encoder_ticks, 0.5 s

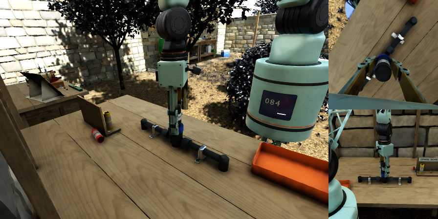R joints 26 42 133 -1 5 35, 530 -244 96, 0 0 -100, 87 49 0, 58. Torso joints 241. Camera 944 116 411, -64 -65 -42, -69 72 -5
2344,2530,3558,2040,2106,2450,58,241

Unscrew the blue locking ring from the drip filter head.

2343,2527,3558,2019,2107,1967,48,241
